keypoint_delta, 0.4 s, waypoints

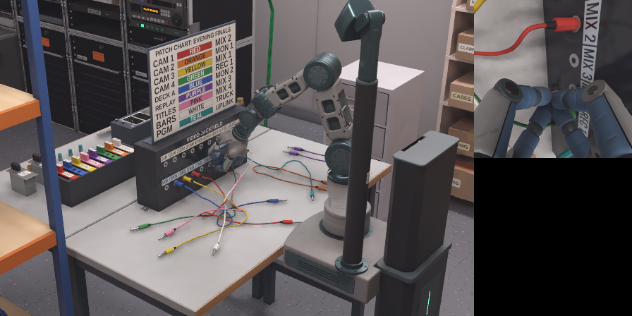R -56 1074 2217, -42 83 36, 1 -39 92, 6, tips 0 -15 156, 10 0 153, 0 10 153, -15 0 156. Base. Camera 2016, 0 43 90, 100 0 0

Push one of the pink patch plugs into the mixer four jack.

R499500501499498506499502495t500508496i493500496m500493496r513500493 B500500500
